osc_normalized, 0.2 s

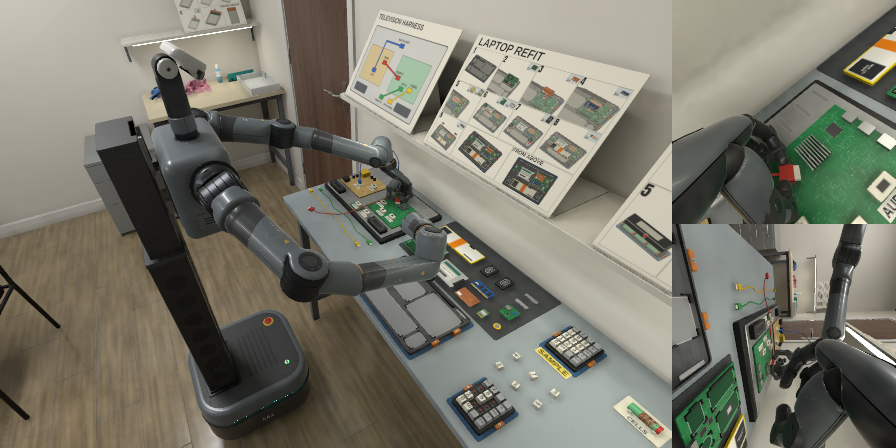R 607 -338 117, 71 30 -64, -23 96 19, 8, tips 17 29 108, 25 64 109, 6 44 75, -13 41 66. L 707 -68 30, -31 -14 -94, -94 22 27, 6, tips 17 -29 107, 25 -60 108, 6 -44 75, -13 -40 67. Base. Camera -11 -1042 877, 33 71 -62, 89 -46 -6

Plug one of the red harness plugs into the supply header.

[0.000, 0.000, 0.000, 0.000, 0.000, 0.000, 0.83, 0.000, 0.000, 0.000, 0.000, 0.000, 0.000, 0.000, 0.000, 0.000, 0.000, 0.000, 0.000, 0.000, 0.002, 0.035, 0.003, -0.029, -0.014, 1.00, 0.017, -0.087, -0.038, -0.004, 0.071, -0.048, 0.000, 0.000, -0.010, 0.000, 0.000, -0.009, 0.000, 0.000, 0.000]
